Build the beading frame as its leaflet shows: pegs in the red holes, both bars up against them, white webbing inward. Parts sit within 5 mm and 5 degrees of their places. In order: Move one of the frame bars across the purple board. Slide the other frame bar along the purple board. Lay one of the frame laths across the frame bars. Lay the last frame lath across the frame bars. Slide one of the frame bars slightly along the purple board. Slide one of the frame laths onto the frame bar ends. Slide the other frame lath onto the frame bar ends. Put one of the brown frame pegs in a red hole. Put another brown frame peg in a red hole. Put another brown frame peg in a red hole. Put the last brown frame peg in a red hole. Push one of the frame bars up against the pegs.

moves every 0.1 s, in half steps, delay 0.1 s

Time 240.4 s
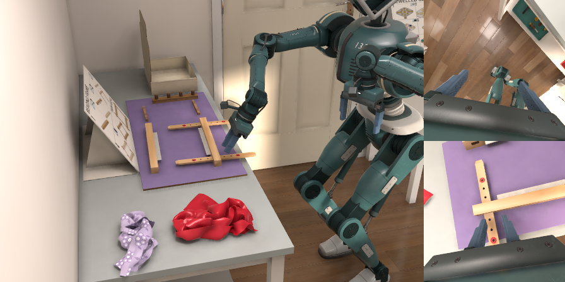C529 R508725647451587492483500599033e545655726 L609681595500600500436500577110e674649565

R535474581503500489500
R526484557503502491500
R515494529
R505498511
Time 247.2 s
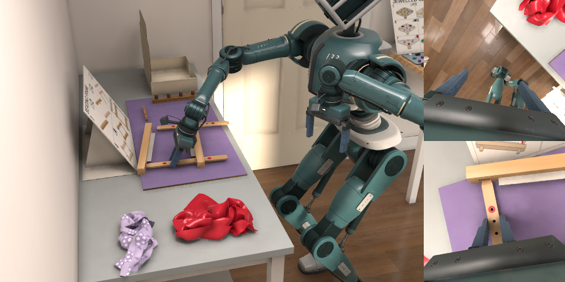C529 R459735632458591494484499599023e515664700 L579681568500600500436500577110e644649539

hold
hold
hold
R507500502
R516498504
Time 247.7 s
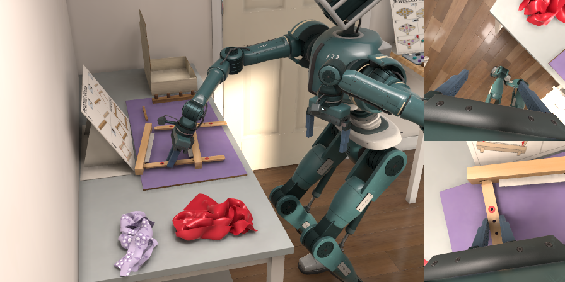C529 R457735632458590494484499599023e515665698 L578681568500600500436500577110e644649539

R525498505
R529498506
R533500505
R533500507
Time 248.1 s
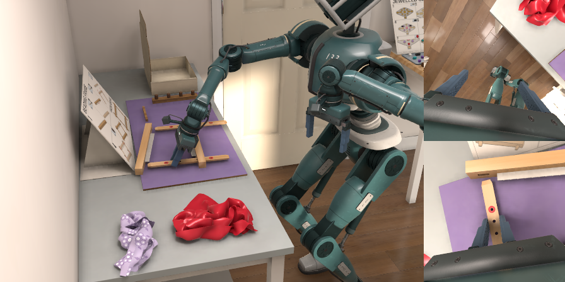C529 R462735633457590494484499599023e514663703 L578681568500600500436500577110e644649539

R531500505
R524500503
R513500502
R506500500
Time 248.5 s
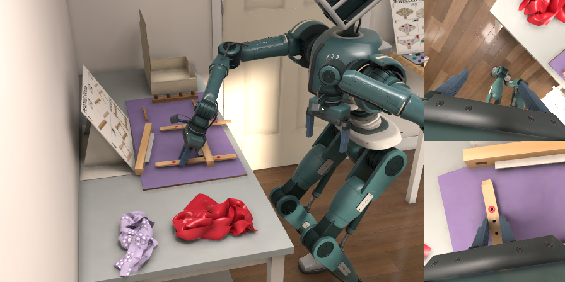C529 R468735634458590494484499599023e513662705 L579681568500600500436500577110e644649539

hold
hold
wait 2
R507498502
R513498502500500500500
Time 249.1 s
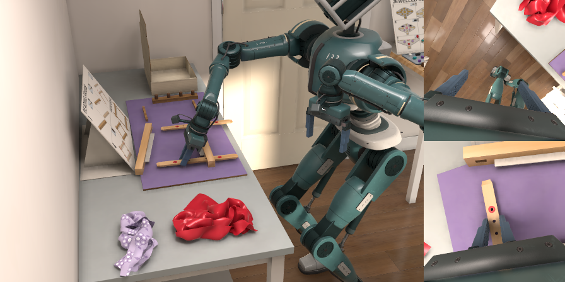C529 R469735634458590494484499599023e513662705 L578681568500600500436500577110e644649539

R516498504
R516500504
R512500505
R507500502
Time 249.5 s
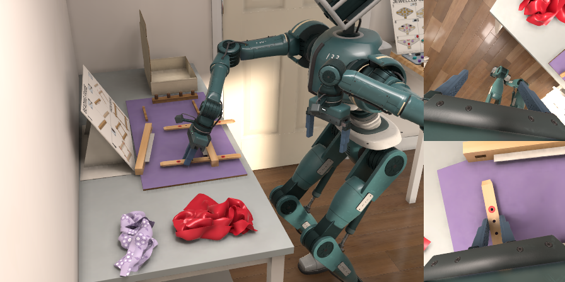C529 R472735634457590494484499599023e513661707 L578681568500600500436500577110e644649539

R504500499500498500500
R503500495500496500500
R503500497502496499500
R506502498
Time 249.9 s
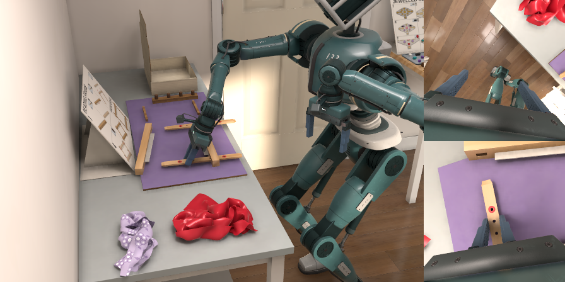C529 R472735634457590493482499598023e513661707 L578681568500600500436500577110e644649539

R511500501
R513500502
R511500503
R509500502
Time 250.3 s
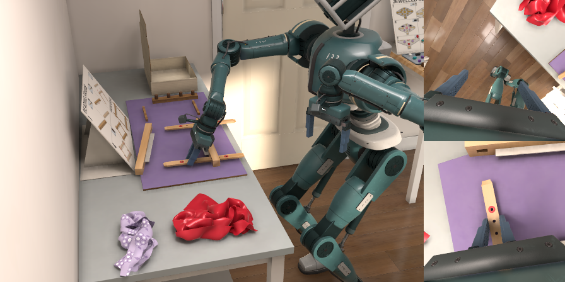C529 R474735634457590493481498598023e513661707 L578681568500600500436500577110e644649539

hold
hold
hold
R507500502
R516500504
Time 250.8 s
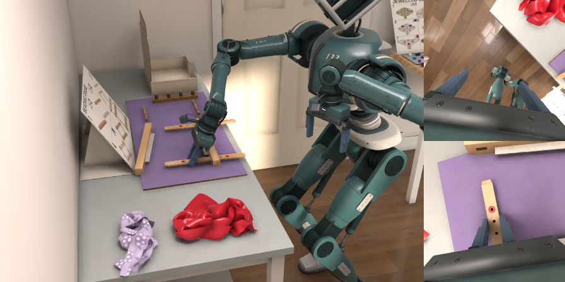C529 R476735634458590493481498598023e513660707 L578681568500600500436500577110e644649539

R523500506
R526500505
R527500506
R525500507
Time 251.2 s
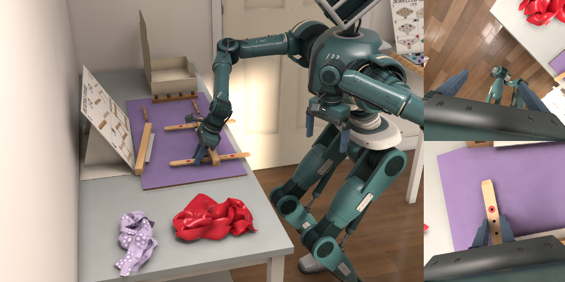C529 R481735635457590493481498598023e512660709 L578681568500600500436500577110e644649539

R518500505
R509500502
hold
R502500499
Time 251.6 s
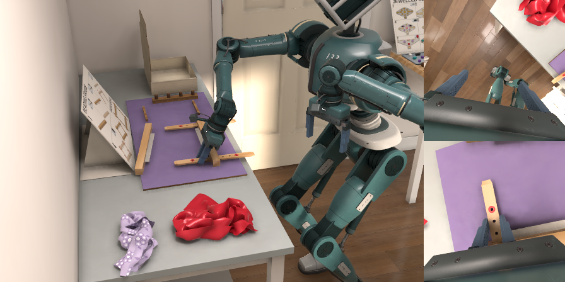C529 R484735636457590494482498598023e512659710 L578681568500600500436500577110e644649539

hold
hold
hold
R500500500500500500510
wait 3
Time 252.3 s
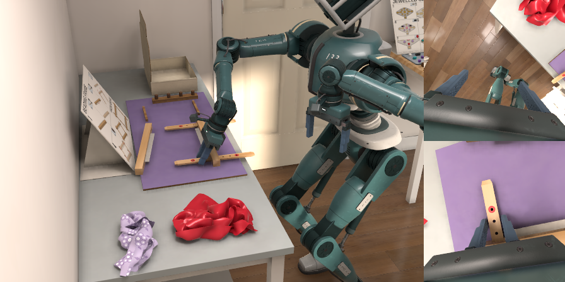C529 R484735636457590494481498598033e512659710 L579681568500600500436500577110e644649539

hold
hold
R497482503
R492462509
R480446525498504499500
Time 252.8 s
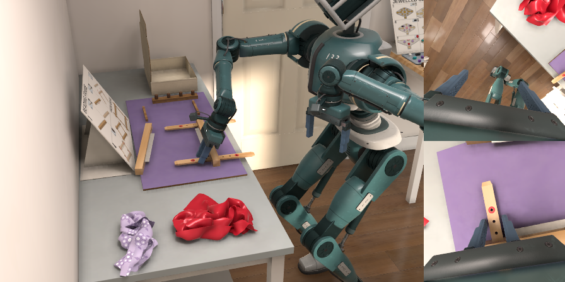C529 R483732636457590493481498598033e512659710 L578681568500600500436500577110e644649539

R467446541496512495503
R459464550490532488500
R455486553487550483500
R455496558483560480500
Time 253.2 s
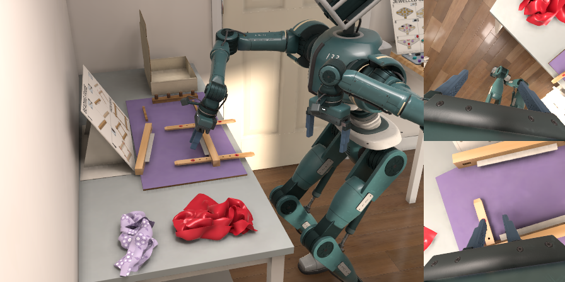C529 R475723647463593496503506600036e511654720 L579681568500600500436500577110e644649539

R455496559483562480503
R453494560483564478500
R455496558481564479500
R455496558482564481500
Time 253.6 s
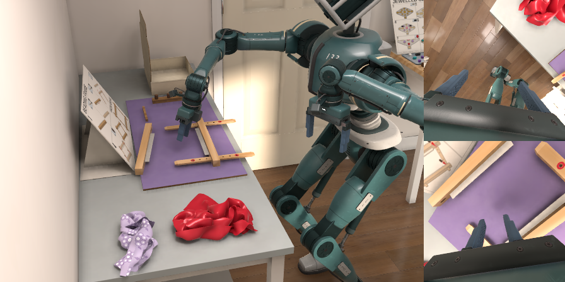C529 R467722658475597498544513589039e511656725 L579681568500600500436500577110e644649539

R455494558483564480503
R452494556483564478500
R452496554481562479500
R452494556482562481500
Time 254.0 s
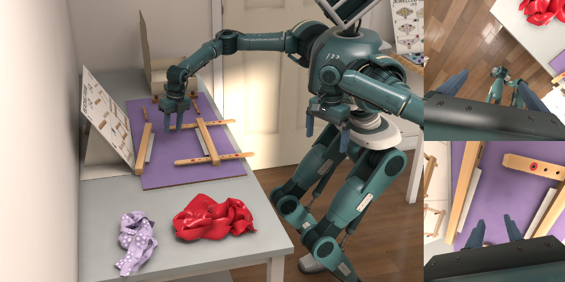C529 R456721671490599492585513551042e512659731 L579681568500600500436500577110e644649539

R454492554483562480504
R458494548486556481500
R464496540487548485500
R473496529490536488500
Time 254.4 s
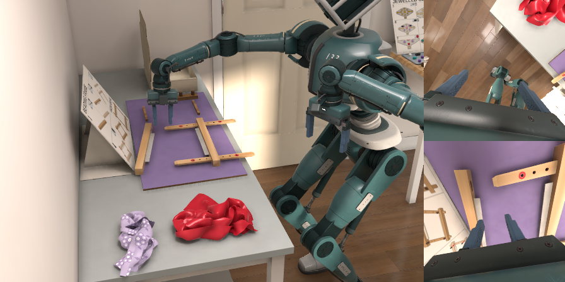C529 R448720681498599484599505515046e512660731 L578681568500600500436500577110e644649539

R481498520493524492500
R490498509497512497500
hold
hold
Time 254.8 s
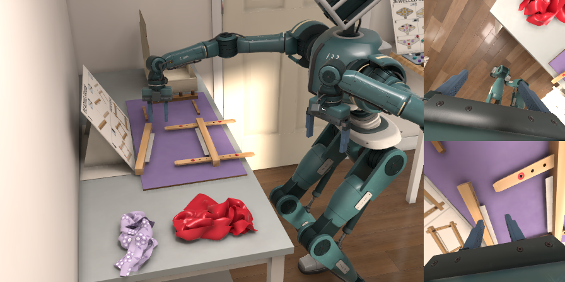C529 R445720685500598480600500499046e512661730 L578681568500600500436500577110e644649539

hold
hold
B505505500
B513513500
R498502499 B523521501
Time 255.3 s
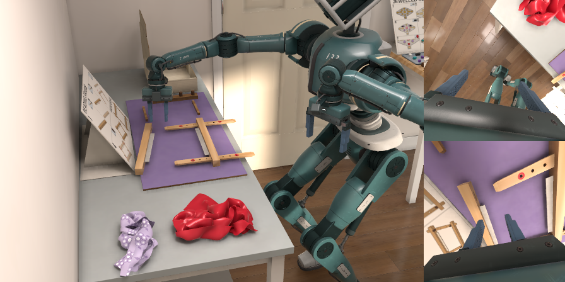C529 R444719684500598479600500500046e510661727 L578680567500600500436500577110e642649536

B529526501
B532528501
B530527501
B524523501
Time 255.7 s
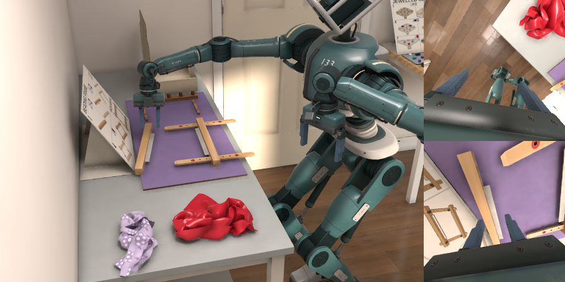C529 R437720670500598480600500500046e504661716 L571681554500600500436500577110e637649525

B516515500
hold
hold
hold
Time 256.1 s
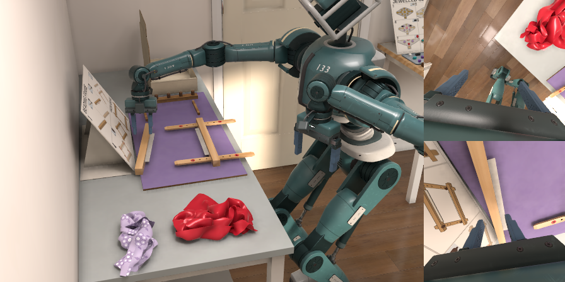C529 R432720661500598480600500500046e499661706 L567681545500600500436500576110e632649516

hold
hold
hold
R500502500
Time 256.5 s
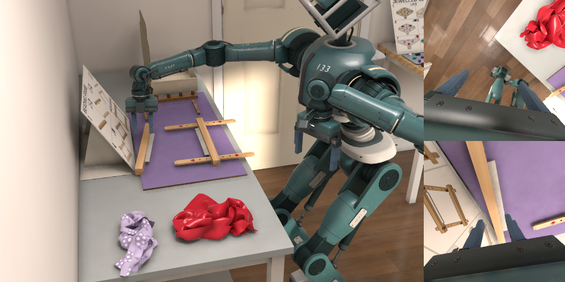C529 R433720662500598480600500500046e499661707 L567681545500600500436500576110e632649516

R499520498
R498536499
R498530499
hold
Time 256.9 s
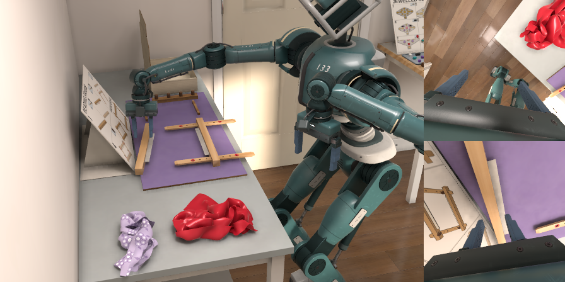C529 R432725661500598480600500500046e499663706 L567681545500600500436500576110e632649516

R499502498
hold
hold
hold
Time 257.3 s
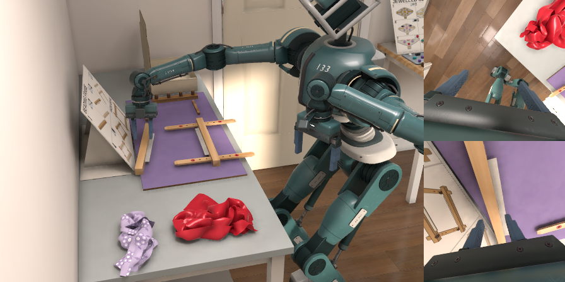C529 R432725661500598480600500500046e499664705 L567681545500600500436500576110e632649516

hold
R501518502
R501536502
R501538502
R500528500500500500472
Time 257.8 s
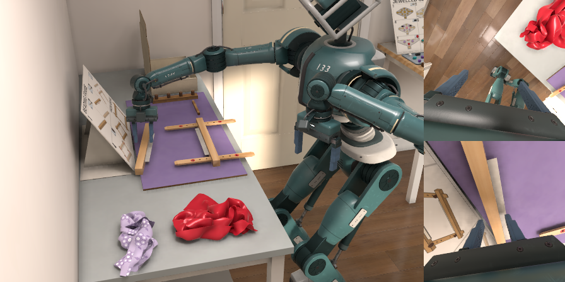C529 R432730661500598480600500500046e500666704 L567681545500600500436500576110e632649516

R500516500
R499508498
hold
hold
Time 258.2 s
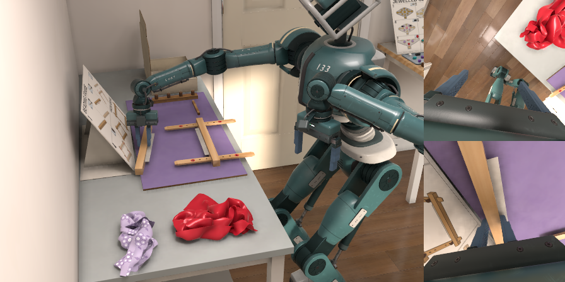C529 R432733661500598480600500500026e500668703 L567681545500600500436500576110e632649516

hold
R502488499500496500500
R508478498500492500490
R514478498500482500500
R520488496500476500500
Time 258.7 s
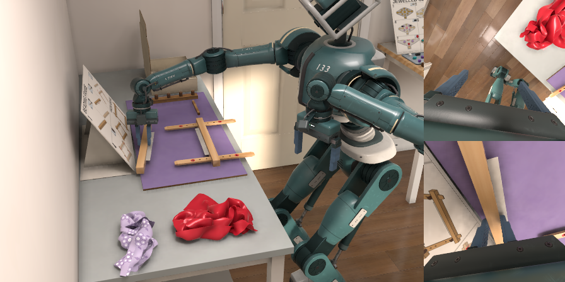C529 R433730661501598480600500504025e500666705 L567681545500600500436500576110e632649516

R520496496500478500500
R513498496500484500500
R508498498500490500500
hold
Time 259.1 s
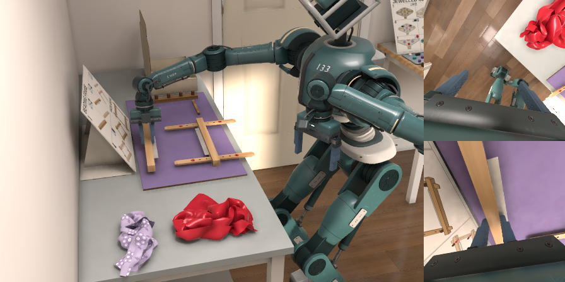C529 R436730660503598480598500518025e500666707 L567681545500600500436500576110e632649516

hold
hold
R500498500
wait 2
R500510500
R500520500
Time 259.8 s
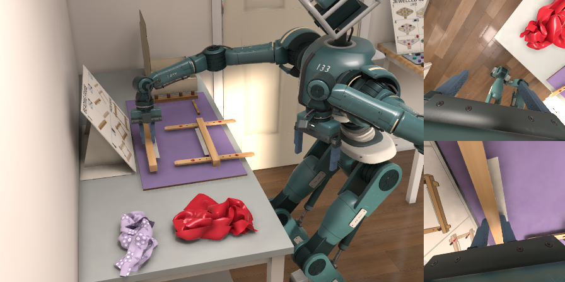C529 R437729660504598480598500520025e500666707 L567681545500600500436500576110e632649516

R502518499
R500508500
hold
hold
